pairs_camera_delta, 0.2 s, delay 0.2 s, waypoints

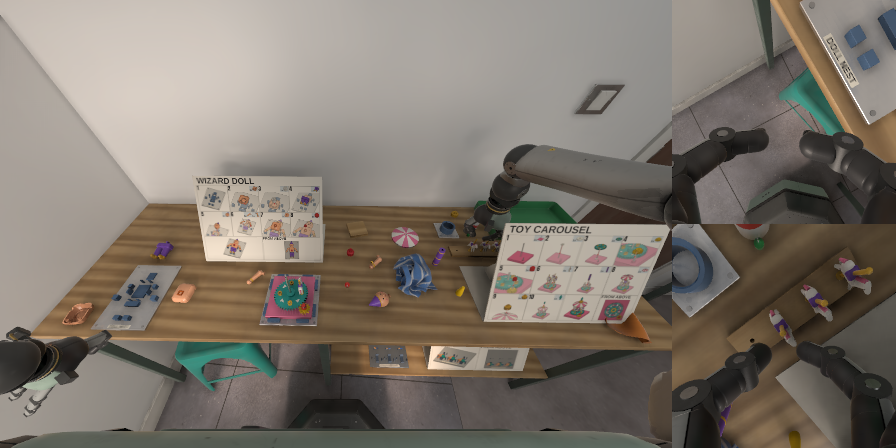R 485 39 756, 17 59 79, 84 34 -43, 18, tips 0 -19 145, 23 103 129, 0 17 147, -23 103 129. L -597 318 534, -36 43 83, 58 -59 56, 20, tips 0 20 129, 23 -103 129, 0 -18 130, -23 -103 129. Base. Head 0 46. Camera 677, 0 -69 -72

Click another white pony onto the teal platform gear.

R: position x=+7 y=+16 z=+25 rotation rx=+0.0 ry=-0.1 rz=-0.2 grip=-1 thumb thumb_x=+0 thumb_y=+0 thumb_z=+0 index index_x=+0 index_y=+0 index_z=+0 middle middle_x=+0 middle_y=+0 middle_z=+0 ring ring_x=+0 ring_y=+1 ring_z=-1 | L: position x=-1 y=+0 z=+1 grip=+1 thumb thumb_x=+0 thumb_y=+1 thumb_z=+0 index index_x=+0 index_y=+0 index_z=+1 middle middle_x=+0 middle_y=+0 middle_z=+0 ring ring_x=+0 ring_y=+0 ring_z=+0 | base forward=+0 left=+0 turn_left=+0.0
